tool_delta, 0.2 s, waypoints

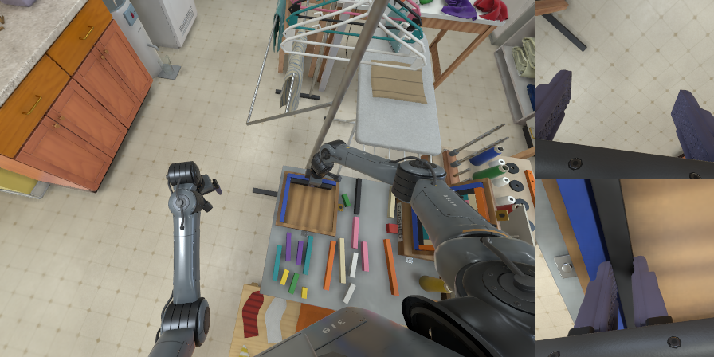R 213 937 344, 0 100 -1, -19 -1 -98, 18. L -229 736 216, 0 100 0, -91 0 -41, 94. Base. Camera 1864, 0 93 36, 100 0 0

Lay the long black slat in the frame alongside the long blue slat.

R499495490501500500512 L500500500 B500500501
